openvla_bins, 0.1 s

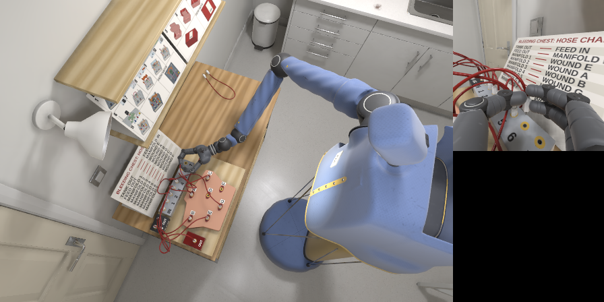R -250 74 1577, -91 42 -3, -40 -85 35, 0, tips 0 -14 160, 15 4 159, -15 12 161. Base. Camera 2438, 0 -38 -93

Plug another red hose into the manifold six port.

129 130 132 128 128 128 0 128 127 129 128 129 129 128 129 129 128 128 128
